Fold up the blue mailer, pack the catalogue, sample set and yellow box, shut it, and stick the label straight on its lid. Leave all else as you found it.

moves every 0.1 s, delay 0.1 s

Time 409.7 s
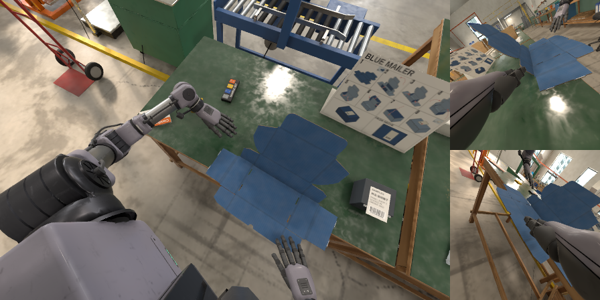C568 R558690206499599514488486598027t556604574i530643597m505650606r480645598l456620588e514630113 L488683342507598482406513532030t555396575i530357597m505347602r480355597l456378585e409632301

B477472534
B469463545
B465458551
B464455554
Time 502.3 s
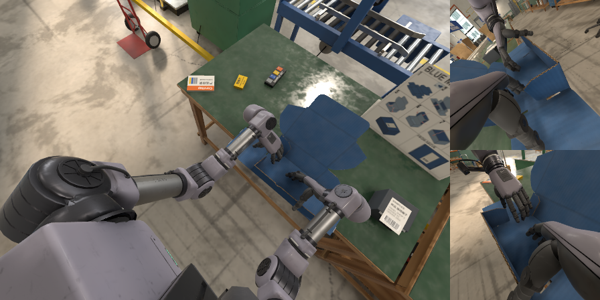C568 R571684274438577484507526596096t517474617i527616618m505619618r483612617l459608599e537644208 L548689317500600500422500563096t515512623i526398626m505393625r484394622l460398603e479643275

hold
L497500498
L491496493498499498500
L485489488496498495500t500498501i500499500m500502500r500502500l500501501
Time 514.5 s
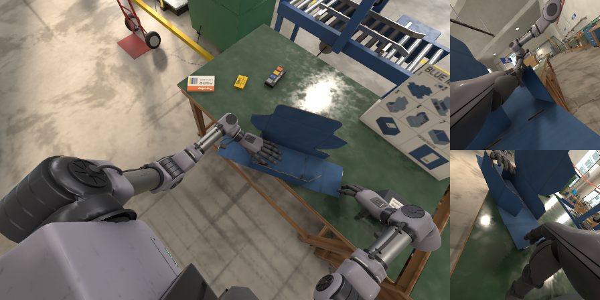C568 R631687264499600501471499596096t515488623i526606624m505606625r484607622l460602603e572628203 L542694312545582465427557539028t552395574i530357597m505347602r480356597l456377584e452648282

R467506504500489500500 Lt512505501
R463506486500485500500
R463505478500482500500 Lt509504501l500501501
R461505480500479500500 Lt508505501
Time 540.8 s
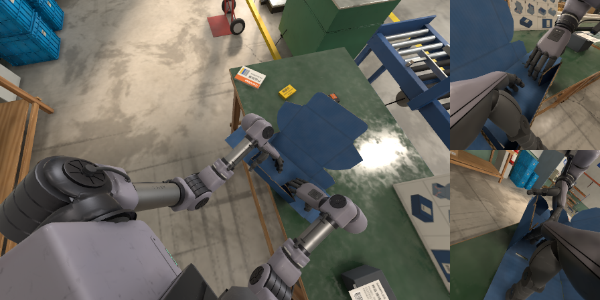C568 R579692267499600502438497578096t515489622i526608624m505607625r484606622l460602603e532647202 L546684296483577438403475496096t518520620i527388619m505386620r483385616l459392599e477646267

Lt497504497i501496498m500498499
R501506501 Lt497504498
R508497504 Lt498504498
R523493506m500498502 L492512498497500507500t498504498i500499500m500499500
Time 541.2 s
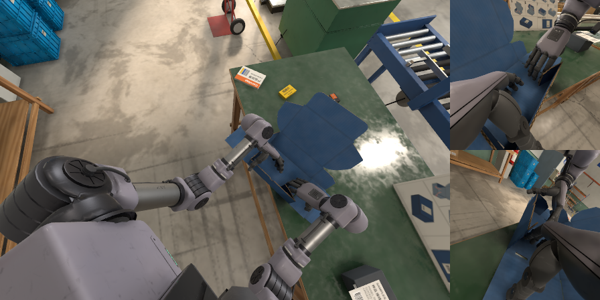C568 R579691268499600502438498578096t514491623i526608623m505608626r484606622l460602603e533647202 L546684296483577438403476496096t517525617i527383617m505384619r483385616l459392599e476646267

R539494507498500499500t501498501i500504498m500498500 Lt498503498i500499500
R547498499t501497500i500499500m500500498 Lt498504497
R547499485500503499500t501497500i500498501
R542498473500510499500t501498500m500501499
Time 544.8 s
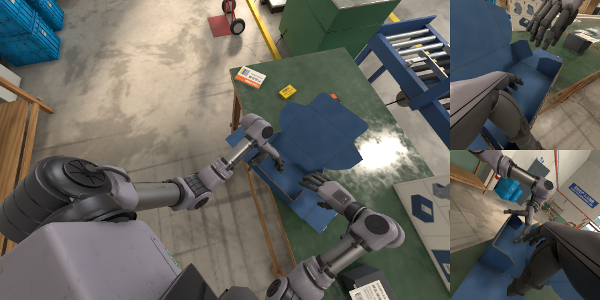C568 R584667269490596525442474577087t515497625i525599626m505601625r484600622l461598605e544647194 L545684296483577438403476497096t517523617i527381616m505382619r483387617l459392599e476646267

Rt500496499i500500499
hold
hold
Rt509504501i501505499m500501500
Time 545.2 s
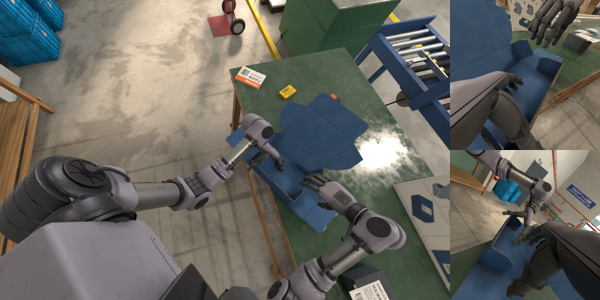C568 R584667270490596526442473577089t515495624i525599625m505600625r484600622l462594607e544647193 L545684296483577438403476497096t517523617i527381616m505382619r483387617l459392599e476646267

Rt537526499i502518493m500510499r500505499l499505498
Rt555555485i503530485m500529495r498516496l498511495
Rt546577465i504535477m500542486r497528489l496518489
Rt508581454m500539480r496536480l495521483
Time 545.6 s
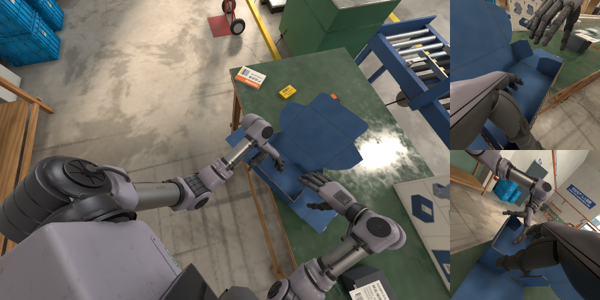C568 R584667270490596526442473577075t565532618i528623615m505621623r483611619l461600604e545647193 L545684296483577438403476497096t517523617i527381616m505382619r483387617l459392599e476646267

Rt484557465m500519487r497526482l496518484
Ri500503496m500508492r499514488
Rt488509495i500503496m500504495r499505494
Rt494504498m500504495l499503496
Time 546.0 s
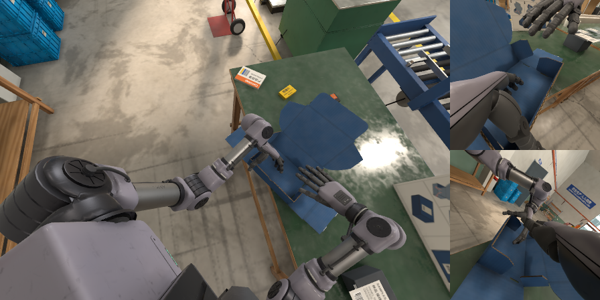C568 R584667270490596526442473577029t560601576i530640600m505650606r480643599l456620588e545647193 L545684296483577438403476497096t517523617i527381616m505382619r483387617l459392599e476646267

R504508502500501507500
R510519506499503516500
R514525507498505521500t501500500
R514527508498505523500
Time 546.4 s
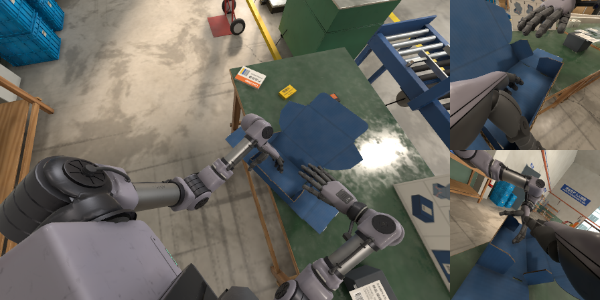C568 R587672272475594525449466579029t556604574i530643597m505653602r480644597l456620588e549645193 L545684296483577438403476497096t517523617i527381616m505382619r483387617l459392599e476646267

R511528506499505521500
R508528504500504516500t499500500
R501526500501503508500
R493520497503501500500
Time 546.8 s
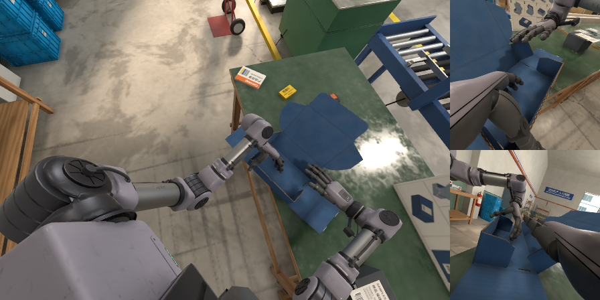C568 R591683274452584526466455582030t558603574i530643597m505653602r480644597l456620588e561639197 L545684296483577438403476497096t517523617i527381616m505382619r483387617l459392599e476646267

R484517492505500495500
R478516489506500492500t498501500l500501499
R476517487506500492500t500500501
R478519487505500493500t501500500l500499500
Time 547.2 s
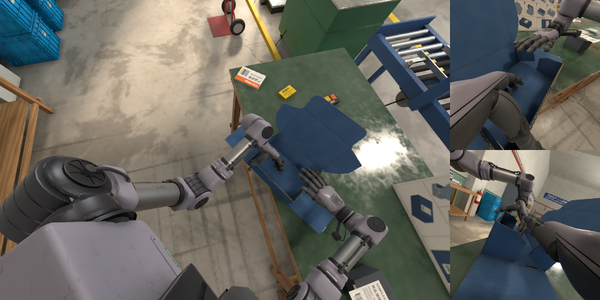C568 R586689272460585535462450578029t556604574i530643597m505653602r480644597l455624583e555643192 L546684296483577438403476497096t517523617i527381616m505382619r483387617l459392599e476646267

R485520492505500496500t499500500l500499501
R491522497506500500500t500500499
R496518499503501502500t499500500l501498502
R496517496l501497503
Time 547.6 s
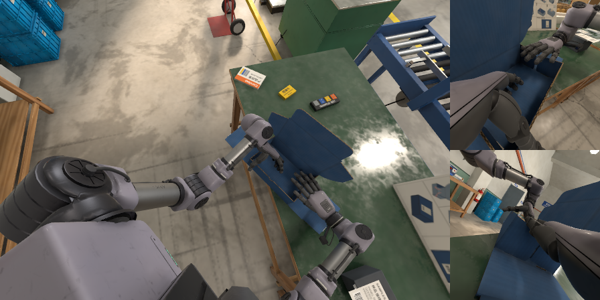C568 R582693271464582544459444572028t553605574i530643597m505653602r480644597l455625581e550647186 L546684296483577438403476497096t517523617i527381616m505382619r483387617l459392599e476646267

Rt502499501l501497503 L492512497
Rl501496503
Rl501497503
Rl501497502
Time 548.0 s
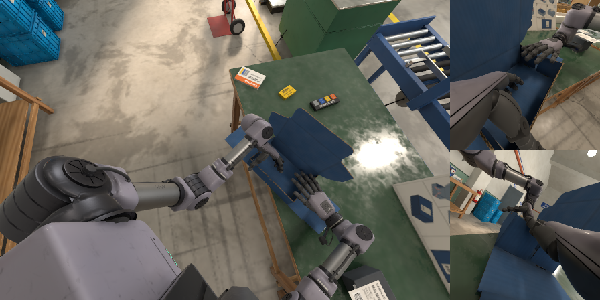C568 R582693271464581546460442571028t554605573i530643597m505653602r480644597l455624582e550646186 L546684296483577438403476497096t517523617i527381616m505382619r483388617l459392599e476646267

R493514497497500499500t502498502l501496503
Rl501496504
hold
Rl500498503 L491506498497500506500i500500499r500498500l500499499
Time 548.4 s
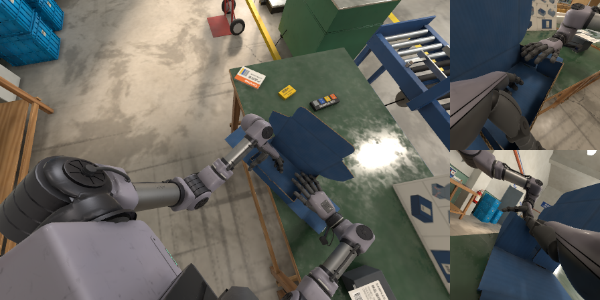C568 R582693271463581545460442571029t555604574i530643597m505653602r480644597l456622583e551646186 L546684296483577438403476497096t517523617i527381616m505382619r483388617l459392599e476646267

L491498500497501505500t498504499i500502501r500496499l500498498
Rl501498504 L490485502498501499500i500500499m500498498r499494497l499494496
L491470504499500490500t499500500i500500501m500501501r500499500l500500501
L485464506500501484500t500495501i500503502m500505503r501505503l501504503
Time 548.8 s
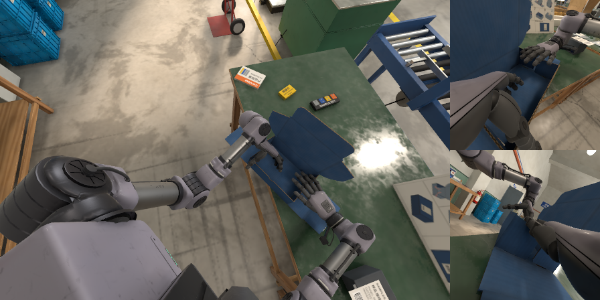C568 R582693271463581545460442571028t555604574i530643597m505653602r480644597l455623583e551646186 L544679297485577438402479498096t515526616i527382616m505381618r483383615l458388596e475646268

Rl501496505 L478461508502503480500t500495502i499505504
Rl501497504 L474470515506506482500t500493503i499508505m500505503r501506503l501505503
Rl501496504 L471481525510510486500m500505503r501505503l501504503
Rl501496505 L471493534513514490500t500493504i499507504m500505503r500505503l501504503
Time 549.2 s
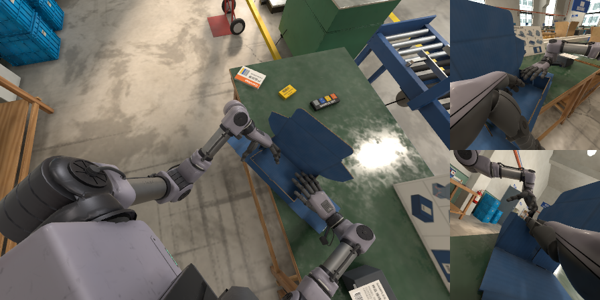C568 R582693271463581545460442571028t553605574i530643597m505653602r480644597l456623584e551646186 L536665303502583444400506505096t515519619i527388621m505387622r483389619l459395601e460650273

L472504541515515494500t500494504i499506503m500505503
Rl501496505 L475511543517515497500t500495501i500505502m500502500
Rt504498502l501496505 L477514544518515497500t500499500i500502501m500501500
L484517543518515497500t500495502i500502501m500501501
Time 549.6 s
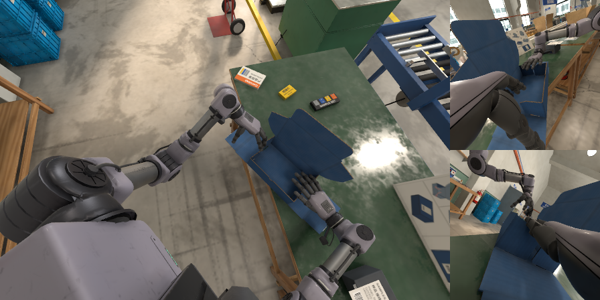C568 R582693271463581546460442571028t553605574i530643597m505653602r480644597l456623584e551646186 L526666319500593463404511527096t515513623i526394624m505393625r484394622l460398603e450646289

Rt505497501l501496505 L492519542518515498500t500485504i500507502m500504501
L505522539518515498500t500474504i499513503m500508501
L516525538518515497500t500505499i500497499m500499500
Rt504498501 L514517524512510498500i501490497m500497500
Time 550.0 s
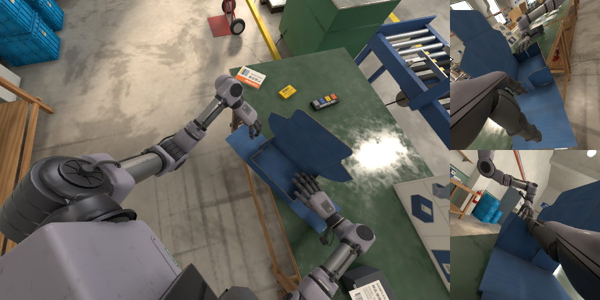C568 R582693271463581546460442571029t553604575i530643597m505653602r480644597l456622585e551646186 L524676341499600492415504553077t515495627i525407628m505398625r484394622l460398603e455641297

L505507508506504500500
Rt504498501
hold
Rl501495505
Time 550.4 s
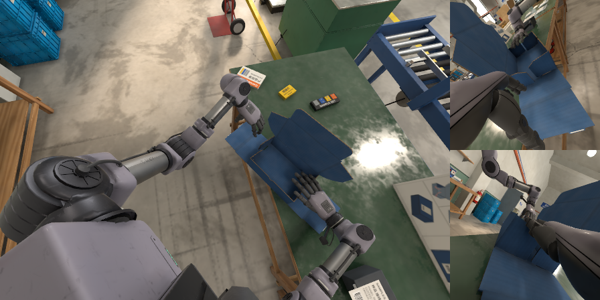C568 R582693271463581546460442571028t553604575i530643597m505653602r480644597l456622585e551646186 L527679346500600500419500559096t515512623i526397625m505394625r484394622l460398603e462639298

Rt505498500
Rl501496505 L497501500
Rt504498500l501496505 L496502499
Rl501496505
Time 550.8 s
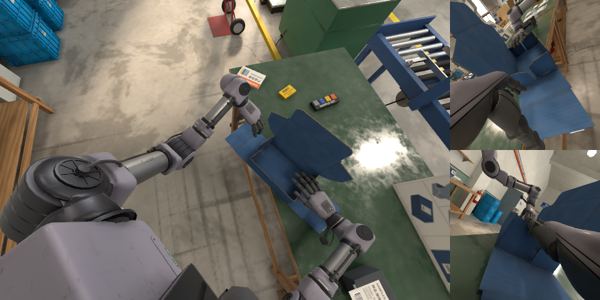C568 R582693271463581546460442571028t553605574i530643597m505653602r480644597l456623585e551646186 L527680346500600500419500558096t515512623i526397625m505394625r484394622l460398603e462639298

Rt503498501
Rl501495506 L498500500
Rt505498501
L498505498
Rt504499501l501495505 L500518492500502500500
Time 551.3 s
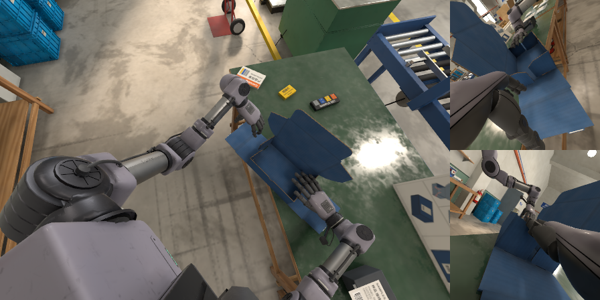C568 R582693271464581546459442571028t552605574i530643597m505653602r480644597l456623584e551646186 L527680346500600501419500558096t515512623i526397625m505394625r484394622l460398603e462639298

Rt502499501 L502527485499504500500
Rt501499501l501495506 L504522476500506500500
Rt503498501l501495505 L506513470500508500500
Rt503498501 L507506466500506501500
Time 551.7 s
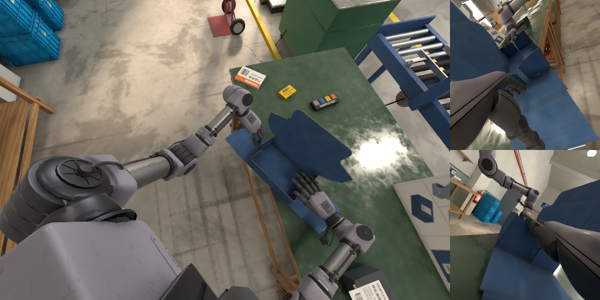C568 R582693271463581546460442571028t552605574i530643597m505653602r480644597l456623585e551646186 L529689338500600500423500564096t515512623i526397625m505394625r484394622l460398603e464641293

L509501467500503501500
Rl501496505 L515500469
Rt503499501l501497504 L520501475
Rt502499501 L523500485i500496498
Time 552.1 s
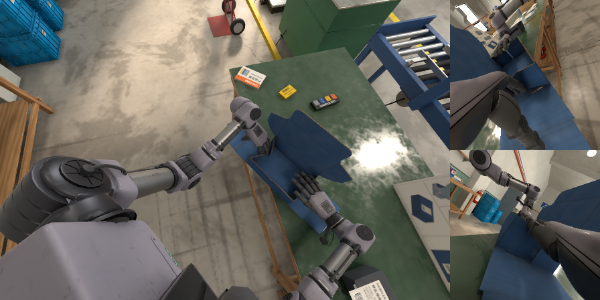C568 R582693271463581546460442571028t551605574i530643597m505653602r480644597l456622586e551646186 L536689324500600500426500567096t515512623i526398626m505394625r484394622l460399604e469645282

L520500495i501495498
L511500500i500496499
Rt501499500
Li500498499
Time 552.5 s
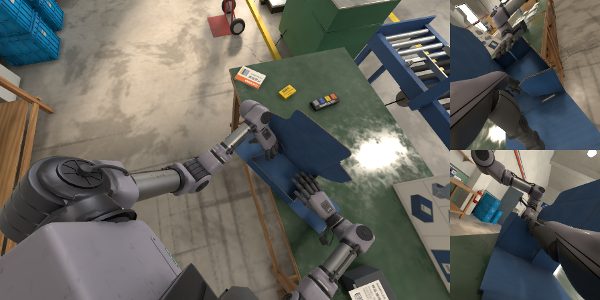C568 R582693271464581546459442571028t551605574i530643597m505653602r480644597l456622586e550646186 L543689322500600500426500567096t515512623i526395625m505394625r484394622l460399604e476643280

Rt500500501l501496504
Rt501500501 Ll500499499
Rt500500501 L496499499500500499500l500499500
R495512499t502499500 L489493495498499496500t500496501m500501500
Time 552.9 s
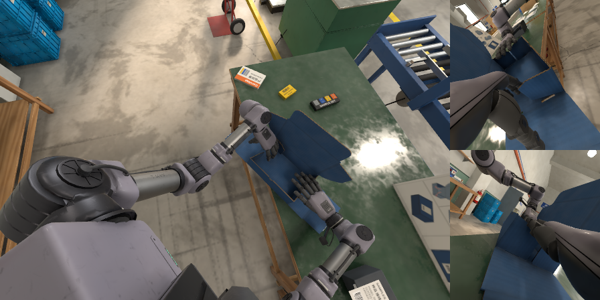C568 R582693271463581546459442570027t551606574i530643597m505653602r480644597l456621586e551646186 L543689321500600500426500568096t515512623i526394624m505394625r484394622l460399603e476643280

R495509499l501496504 L484483492495498494500t500489503i500504502m500504501r500504500l500502501
R495507499t503498501 L484471496494498491500t500473505i499514504m500510501
R496505500t502499501l501497504 L488461501494498488500t500474504i499514504m500510501r501506500l501504502
R496502500t502499501l501497504 L488458503494498487500t501468500i499517503m500511500
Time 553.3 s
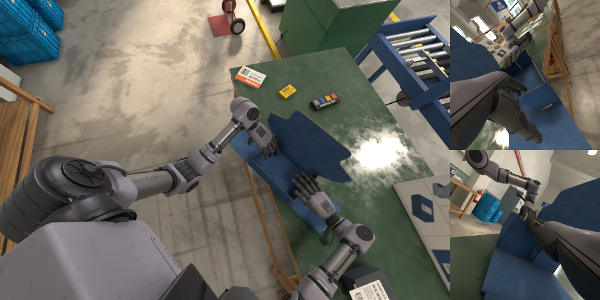C568 R582693271464582545460443571027t550605574i530643597m505653602r480644597l456620587e550647186 L538679319512599494425513565077t515495627i525403627m505401626r484398622l461400604e467646280

R497502499498500500500l501498503 L484466502494497486500t501482499i499510501r500505500l501504502
R498504499t502499500l500499501 L469490498495495484500t500527496i501487497m500499499r500501500l500502501
R498507499l500499501 L455511494495492482500t499531497i501485496m500500499r500502500l499496498
R496509498l500499501 L449520490495490482500t499521497i501493497m500503499r500504500l499497499
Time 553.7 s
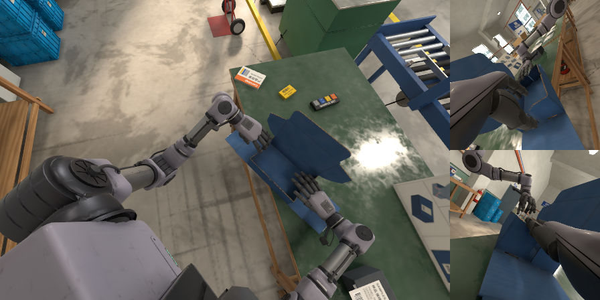C568 R581692271464582545460443572028t552605575i530643597m505653602r480644597l456620587e550647186 L529669319534593489427534559069t516490627i525405627m505407626r485402622l462404606e446648285

R497510498l500500501 L450522489496489481500t500500498i500505499m500505500r501508500l500501501
R498511497t503499500l500500501 L453525487497490482500t500493499i499509499m500505500r501510500l501505503
R497512497l500499501 L454530486497491484500t500496500i500505500r500504500l501506503
R497514497t502499500 L458532488497493488500t500496500i500505500r500504500l502507503
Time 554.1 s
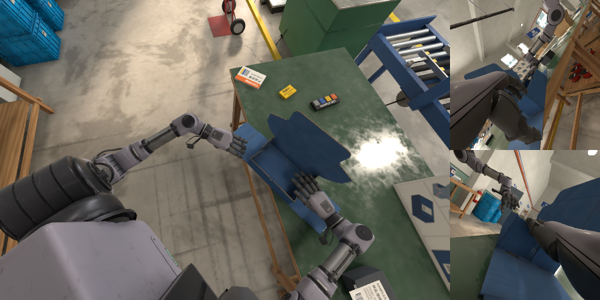C568 R581693271464581545460442571027t550605574i530643597m505653602r480644597l455624583e550647186 L509679313559580491431556546070t515496624i524409625m505412625r485411622l462405607e405640283

R497515496 L464530491498495492500t500494500i500504500m500502500
Rt502499500l501497504 L480517495t501480499i499511500m500505500l501506502
R497515496t502500500 Lt500499500i500501500m500500501l500501500
Li500499500m500499500
